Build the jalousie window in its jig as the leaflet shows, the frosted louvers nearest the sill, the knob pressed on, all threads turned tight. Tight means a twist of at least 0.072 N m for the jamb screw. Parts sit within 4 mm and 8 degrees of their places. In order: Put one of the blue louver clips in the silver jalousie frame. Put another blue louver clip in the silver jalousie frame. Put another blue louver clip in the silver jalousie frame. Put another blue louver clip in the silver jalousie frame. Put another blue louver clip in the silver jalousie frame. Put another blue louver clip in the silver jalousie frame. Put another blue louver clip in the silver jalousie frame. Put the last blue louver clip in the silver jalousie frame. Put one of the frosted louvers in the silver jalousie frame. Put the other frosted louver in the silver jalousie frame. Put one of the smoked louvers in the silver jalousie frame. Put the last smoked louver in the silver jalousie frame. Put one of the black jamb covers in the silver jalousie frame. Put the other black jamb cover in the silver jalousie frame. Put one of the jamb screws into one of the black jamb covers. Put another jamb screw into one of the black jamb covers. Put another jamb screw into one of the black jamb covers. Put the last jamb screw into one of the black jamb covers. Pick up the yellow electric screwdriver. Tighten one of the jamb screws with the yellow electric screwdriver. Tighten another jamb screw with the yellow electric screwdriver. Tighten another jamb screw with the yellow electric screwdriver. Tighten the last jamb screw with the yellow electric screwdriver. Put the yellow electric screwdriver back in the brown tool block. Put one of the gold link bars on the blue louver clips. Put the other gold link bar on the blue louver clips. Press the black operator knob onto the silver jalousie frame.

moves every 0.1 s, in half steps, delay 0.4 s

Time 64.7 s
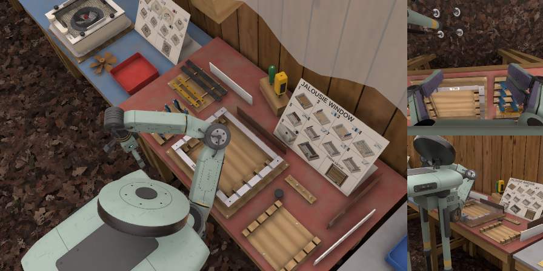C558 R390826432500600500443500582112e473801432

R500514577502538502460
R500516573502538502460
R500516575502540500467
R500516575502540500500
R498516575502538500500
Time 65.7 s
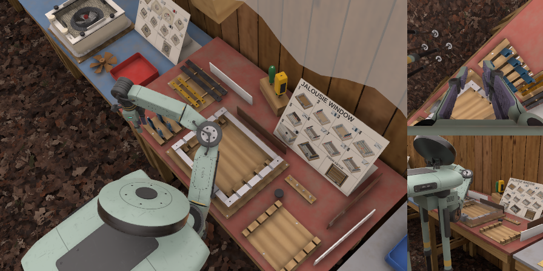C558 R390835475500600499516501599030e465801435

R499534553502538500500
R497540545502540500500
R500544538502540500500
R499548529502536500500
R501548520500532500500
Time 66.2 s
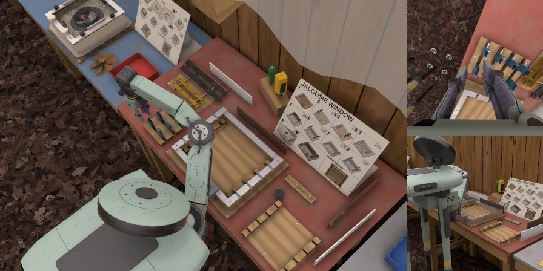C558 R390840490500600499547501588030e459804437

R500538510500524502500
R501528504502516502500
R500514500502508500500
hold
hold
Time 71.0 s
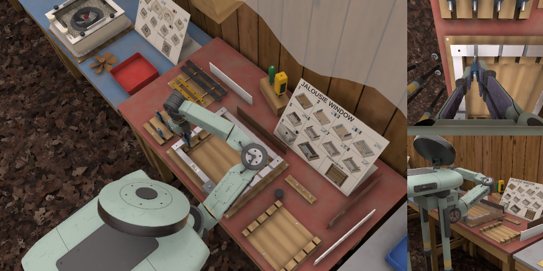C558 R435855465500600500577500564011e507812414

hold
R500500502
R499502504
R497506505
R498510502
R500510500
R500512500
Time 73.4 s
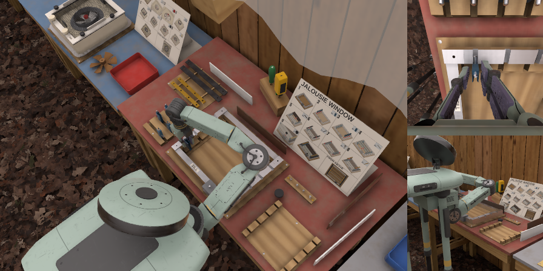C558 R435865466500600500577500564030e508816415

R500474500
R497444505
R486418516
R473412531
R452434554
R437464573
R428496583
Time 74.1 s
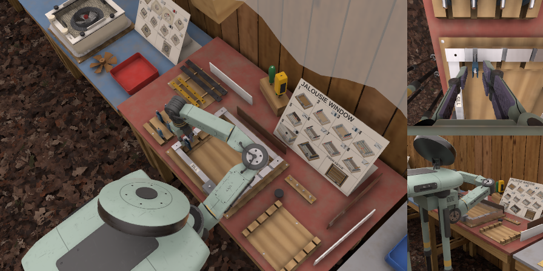C558 R435859467500600500577500564030e507814415

R427516585
R425526587
R429530585
R432532578
R440530569
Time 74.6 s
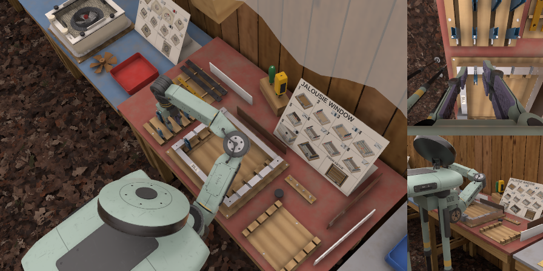C558 R420846484500600499577501564030e484807430

R456526552
R473524533
R487516518
hold
hold
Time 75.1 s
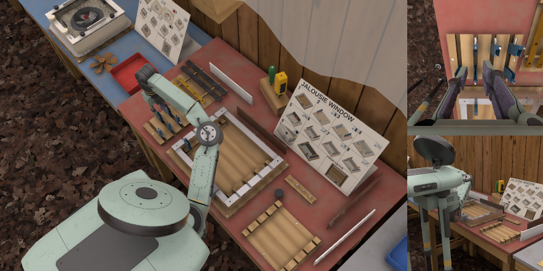C558 R402852504500600499577501564030e461813441

hold
R500516500
R500532500
R500542502
R500542502
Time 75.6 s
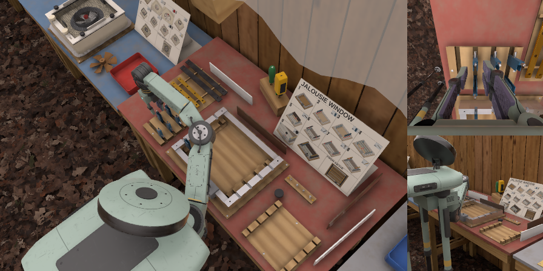C558 R399855507500600500577500564030e459814442

R500534500
R500526498
R500514500
hold
hold
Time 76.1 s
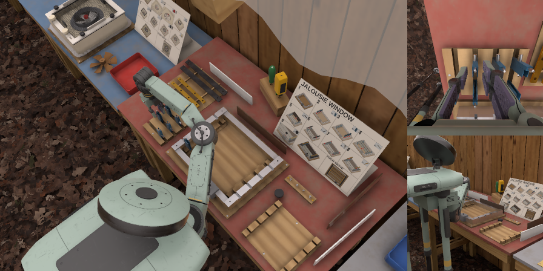C558 R399864507500600500577500564030e461818443

R500500500500500500470
hold
hold
hold
hold
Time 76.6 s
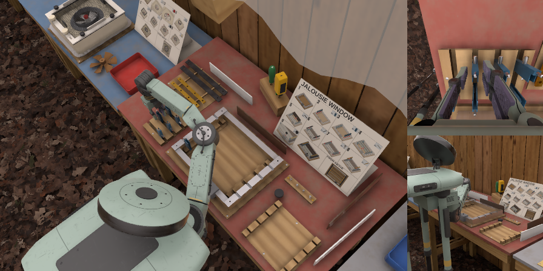C558 R399866507500600500577500564030e462819443

hold
hold
hold
hold
hold
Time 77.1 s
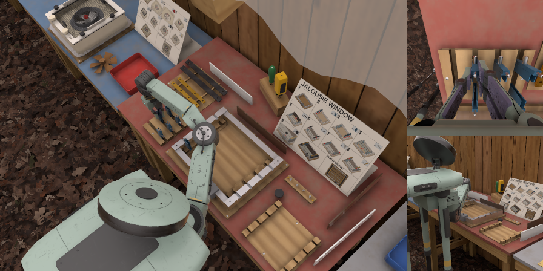C558 R399866507500600500577500564011e462819443

R500474500
R502448498
R505422495
R514410490
R535412476
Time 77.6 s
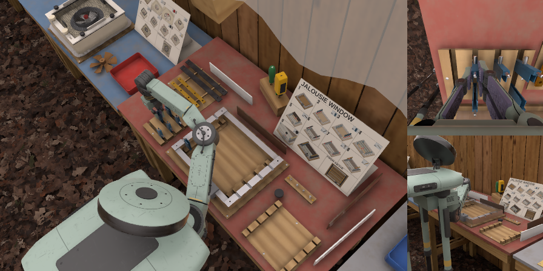C558 R400866507500600500577500564011e462819443

R555428463
R573454452
R584478444e595490462
R588498441
R585510439
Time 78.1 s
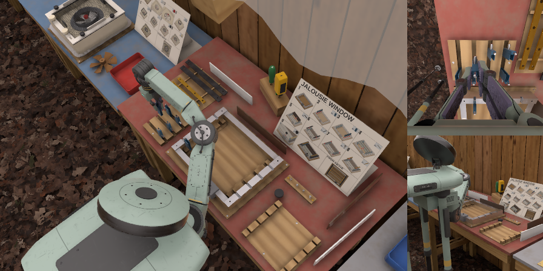C558 R405845503500600500577500564011e462810440

R587514439
R588516441
R588526441
R578540447
R559558464
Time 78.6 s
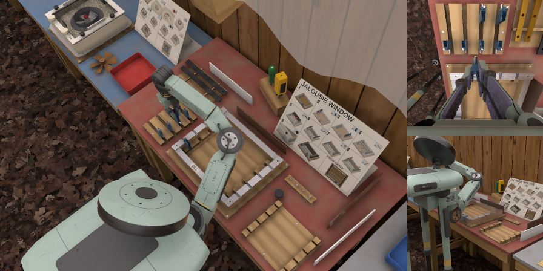C558 R427841488500600501577499564011e486806429

R537568480
R517560493
R502540502
R498520502
hold
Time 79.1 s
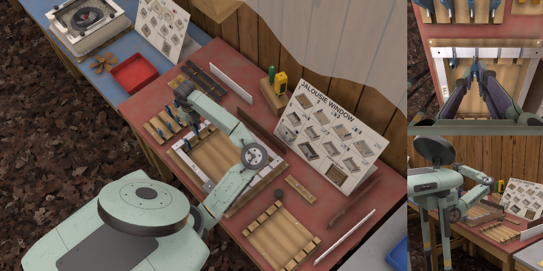C558 R446852476500600500577500564011e507811414

R500502500
hold
hold
R498502502
R497504505
R497506505
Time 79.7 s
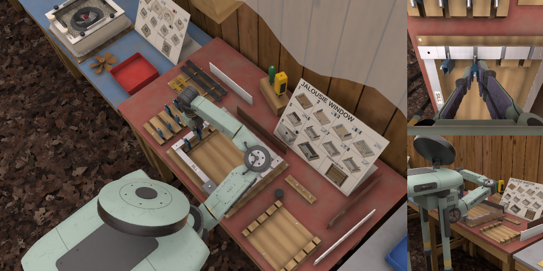C558 R447859475500600500577500564011e510815413

R498508502
R500510500
R500510500
R500510500
R500508500
R500508500
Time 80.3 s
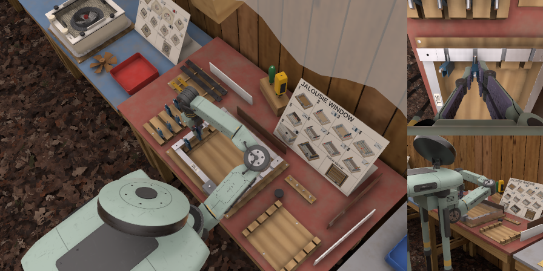C558 R446861476500600500577500564011e509816414

R500510500
R500510500
R500508500
R500506500
hold
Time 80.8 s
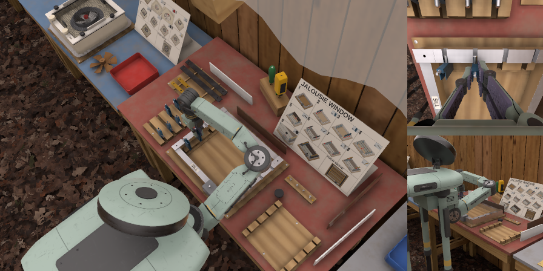C558 R447863476500600500577500564011e510817414

hold
R500502500500500500519
hold
hold
hold
hold
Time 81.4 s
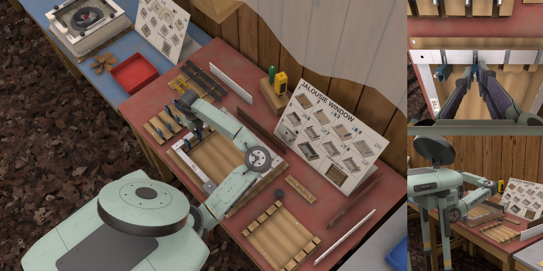C558 R446865476500600500577500564011e510818414

hold
hold
hold
R500472500
R499444504
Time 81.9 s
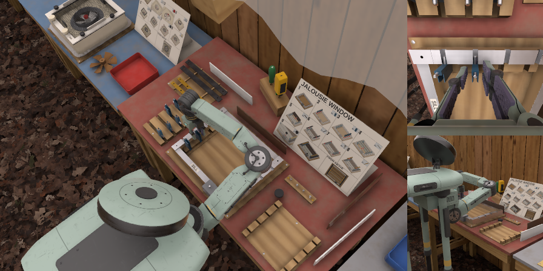C558 R446865476500600500577500564030e510818414

R486420514
R470414529
R450434551
R434464570
R426496579
R424516581
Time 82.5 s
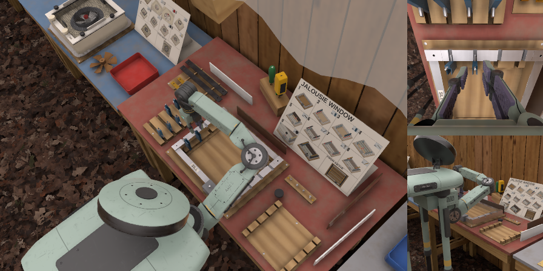C558 R445852478500600500577500564030e507813415

R424526581
R424530581
R429530574
R436530567
R453528550
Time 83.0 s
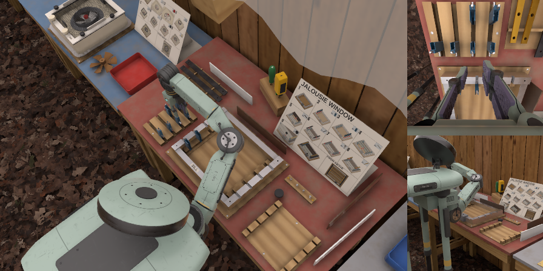C558 R424847500500600499577501564030e480810433

R471524533
R486514516
hold
hold
hold
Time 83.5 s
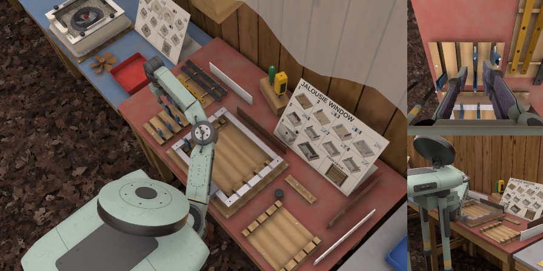C558 R410854515500600499577501564030e459815443

R500518500
R500534500
R500542500
R500540500
R500534500
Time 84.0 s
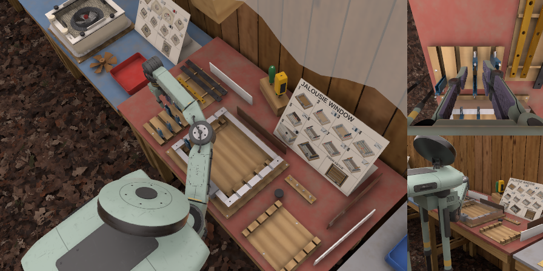C558 R410855515500600500577500564030e459815443

R500526500
R500514500
hold
hold
R500500500500500500470
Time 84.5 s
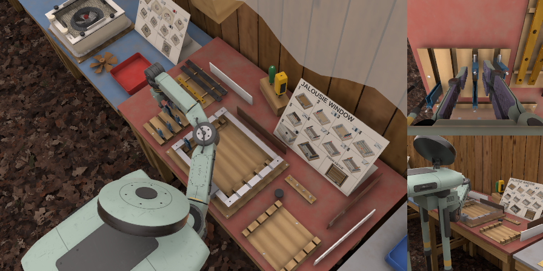C558 R410866515500600500577500564030e462820444

hold
hold
hold
hold
hold
hold
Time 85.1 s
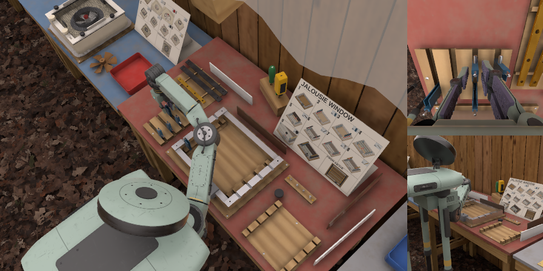C558 R410866515500600500577500564022e463820444

hold
hold
hold
R500476500
R502448500
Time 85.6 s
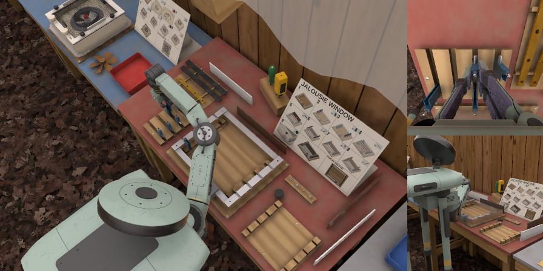C558 R410866515500600500577500564011e463820444

R507420495
R518408487
R542416473
R565434461
R581458450
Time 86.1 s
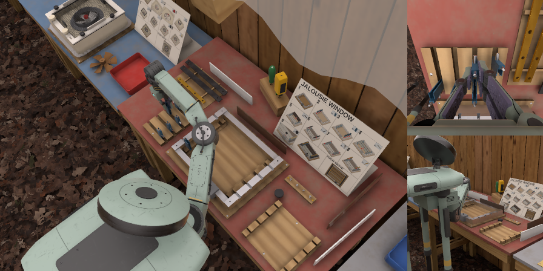C558 R410859515500600500577500564011e461818443

R586478445e595492460
R592494442
R594500442
R590504443
R588508443
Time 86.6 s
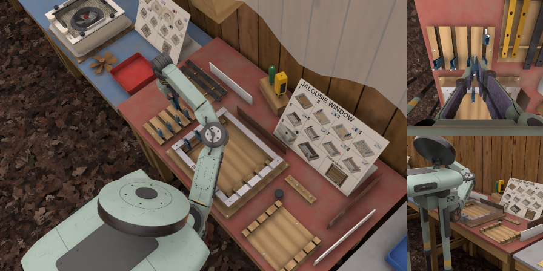C558 R427841504500600501577499564011e477808434

R587524447
R577542453
R556562469
R530572487
R512562498
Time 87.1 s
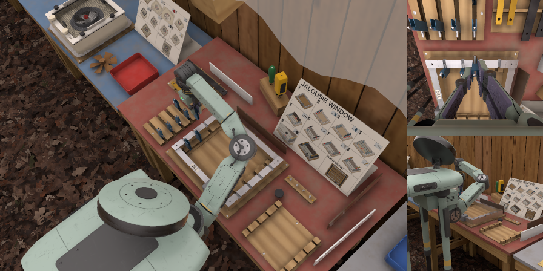C558 R451843489500600501577499564011e501809419

R502544502
R498520502
hold
R500500500
hold
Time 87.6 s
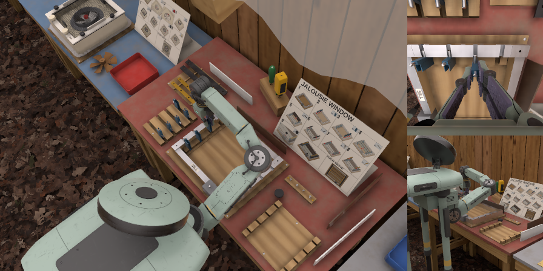C558 R459858485500600500577500564011e510817413

hold
R498500502
R497502505
R496508503
R498510500
R500512500
R500512500
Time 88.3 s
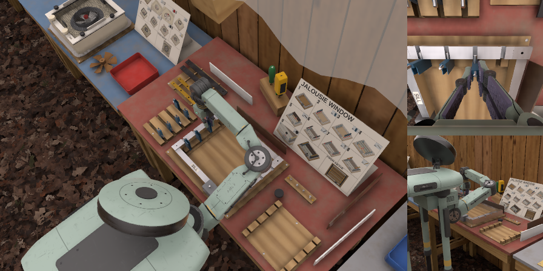C558 R459859486500600500577500564011e510817413

R500512500
R500512500
R500512500
R500510500
R500506500
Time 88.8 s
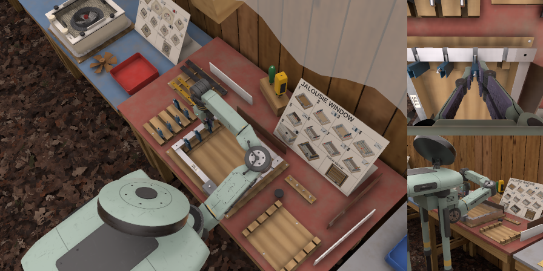C558 R459863486500600500577500564011e510818414

hold
hold
R500500500500500500519
hold
hold
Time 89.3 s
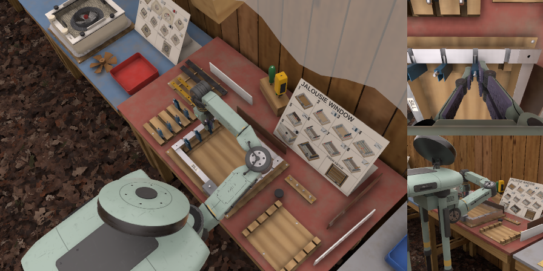C558 R459865486500600500577500564011e511819414

hold
hold
hold
hold
hold
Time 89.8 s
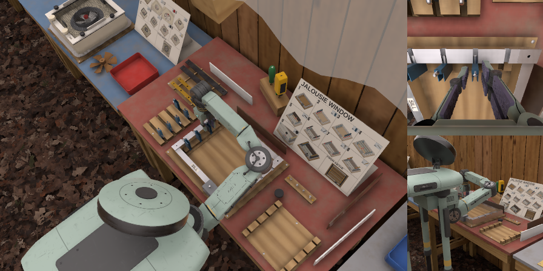C558 R459865486500600500577500564030e511819414

R500478500
R498454502
R491430510
R481420519
R461430537
R446450551
R435478563
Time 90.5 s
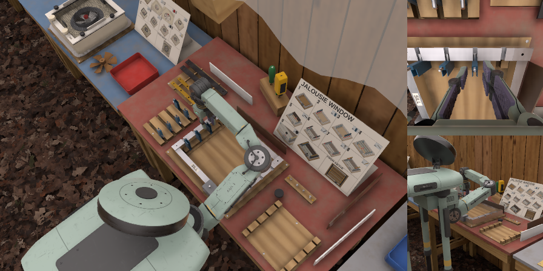C558 R458858486500600500577500564030e510817414

R430502568
R430518568
R430524568
R430526568
R432528566
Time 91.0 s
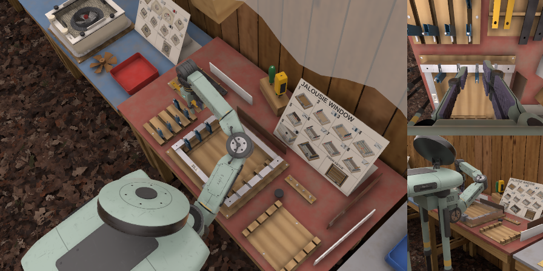C558 R445845499500600499577500564030e494810425

R437528561
R448526553
R462522539
R476520524
R490512512
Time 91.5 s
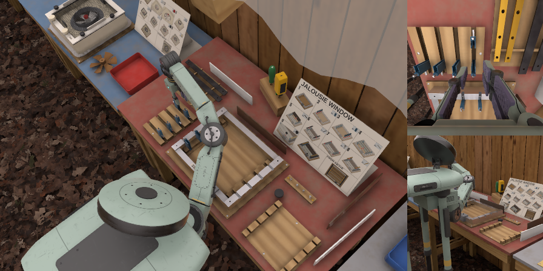C558 R427851516500600499577501564030e470813439

hold
hold
hold
R500516502
R500532502
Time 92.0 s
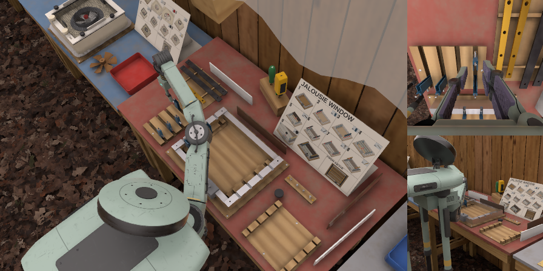C558 R420855523500600500577500564030e455817444

R500542502
R498540500
R500534500
R500528500
R500514500
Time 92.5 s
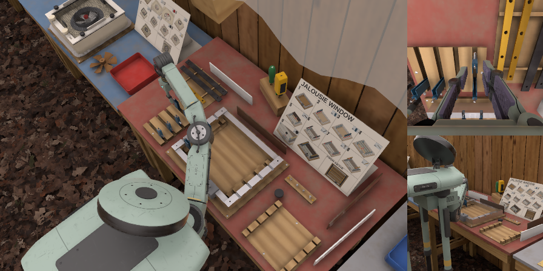C558 R420861524500600500577500564030e458819444

hold
hold
R500500500500500500470
hold
hold
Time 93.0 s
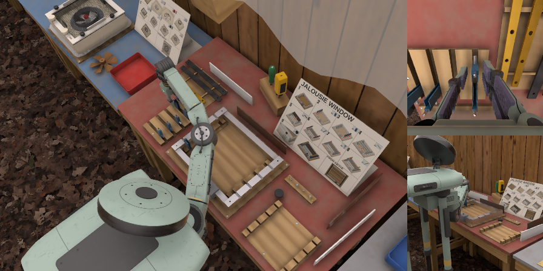C558 R420866524500600500577500564030e460822445

hold
hold
hold
hold
hold
hold
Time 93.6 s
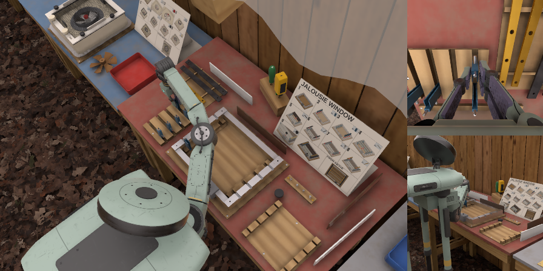C558 R420866524500600500577500564012e460822445

hold
hold
hold
R500474500
R502448500
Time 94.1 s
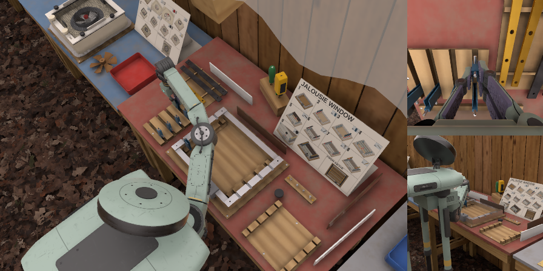C558 R420866524500600500577500564011e460822445

R509420492
R522410486
R544416474
R565434463
R582460454
R591480447
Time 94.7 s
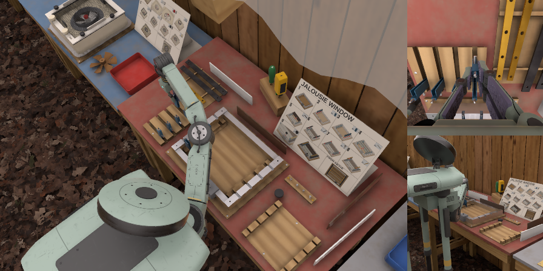C558 R421854523500600500577500564011e457815443

R593494446
R593500446
R594502444
R591508447
R589524451
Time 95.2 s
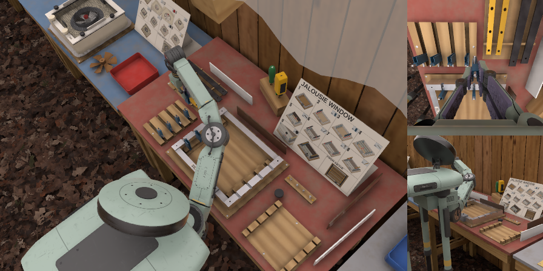C558 R438841513501600501577499564011e475809435

R580542457e571530452
R560562470e559542464
R534572486e537536480
R512562498e519526493
R501542504
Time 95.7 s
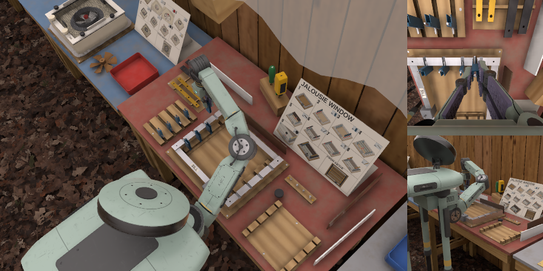C558 R462843499500600501577499564011e499809421

R498522502
hold
hold
hold
hold
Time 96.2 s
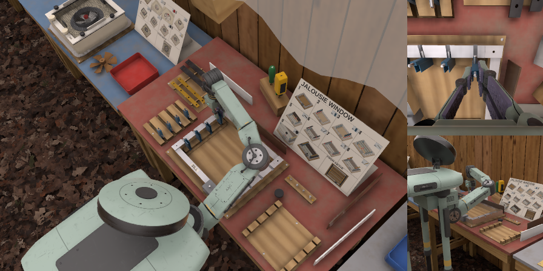C558 R471858495500600500577500564011e508817416

hold
R498500502
R497502505
R497508505
R498512502
R500512500
R500512500
R500512500
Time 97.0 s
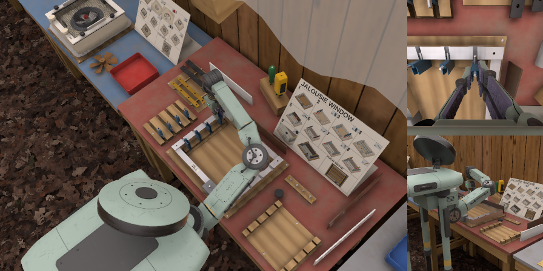C558 R471859496500600500577500564011e508818416

R500512498
R500512498
R500510500
R500506500
hold
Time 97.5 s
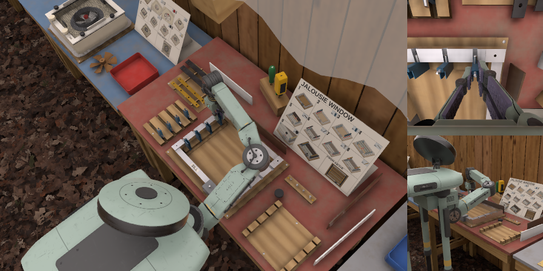C558 R470863496500600500577500564011e509820416

R500500500
hold
R500500500500500500519
hold
hold
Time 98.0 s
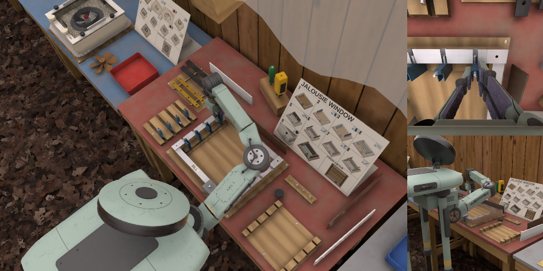C558 R470865496500600500577500564011e509820416

hold
hold
hold
hold
hold
R500476500
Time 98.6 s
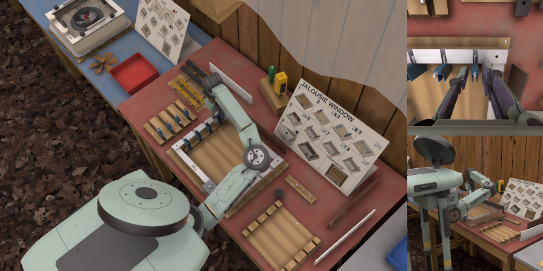C558 R470865496500600500577500564030e509820416

R498446500
R489420498
R477410496
R450420492
R423438488
R404472485
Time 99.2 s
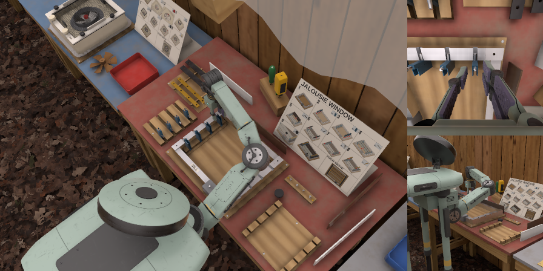C558 R470854496500600500577500564030e507815416

R398498482
R396516483
R396522483
R396522483
R396522483
